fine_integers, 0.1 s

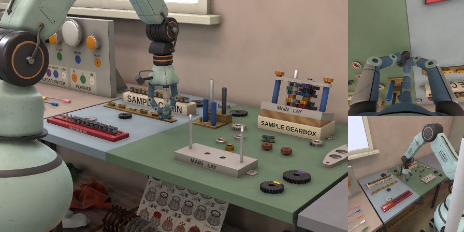R 473 5 64, 0 -2 -100, 62 78 -1, 10, tips 0 -20 146, 4 7 142, -9 7 144. Base. Camera -635 -969 480, 73 62 -28, 64 -77 -1
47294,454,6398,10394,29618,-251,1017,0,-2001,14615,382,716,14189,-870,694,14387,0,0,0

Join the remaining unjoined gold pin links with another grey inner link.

45193,5721,6598,12599,28857,-267,0,0,-409,13891,-79,-273,13714,-423,-581,13898,-3,-2,0
